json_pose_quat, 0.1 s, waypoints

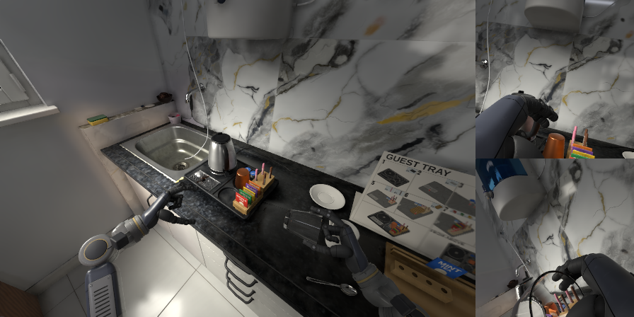R 386 -199 1030, 47 87 -14, 81 -36 47, 73, tips 14 5 124, 23 97 126, 6 89 125, -10 43 56, -22 42 51. L 446 155 1040, 30 -86 -41, -85 -4 -53, 84, tips 15 3 124, 24 -97 125, 6 -96 125, -10 -40 66, -21 -39 60. Base. Camera 119 3 1473, 80 2 -60, 3 -100 0
{"right": {"position": [0.386, -0.199, 1.030], "rotation": [0.190, -0.534, -0.534, -0.628], "gripper": 0.073, "thumb": [0.014, 0.005, 0.124], "index": [0.023, 0.097, 0.126], "middle": [0.006, 0.089, 0.125], "ring": [-0.010, 0.043, 0.056], "little": [-0.022, 0.042, 0.051]}, "left": {"position": [0.446, 0.155, 1.040], "rotation": [0.165, 0.502, -0.672, 0.519], "gripper": 0.084, "thumb": [0.015, 0.003, 0.124], "index": [0.024, -0.097, 0.125], "middle": [0.006, -0.096, 0.125], "ring": [-0.010, -0.040, 0.066], "little": [-0.021, -0.039, 0.060]}, "base": [0.000, 0.000, 0.000]}

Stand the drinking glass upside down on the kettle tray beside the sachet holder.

{"right": {"position": [0.418, -0.125, 1.043], "rotation": [0.230, -0.403, -0.604, -0.649], "gripper": 0.059, "thumb": [0.016, 0.027, 0.123], "index": [0.023, 0.091, 0.128], "middle": [0.006, 0.074, 0.123], "ring": [-0.011, 0.042, 0.056], "little": [-0.021, 0.040, 0.052]}, "left": {"position": [0.447, 0.104, 1.047], "rotation": [0.218, 0.387, -0.667, 0.598], "little": [-0.022, -0.039, 0.060]}}
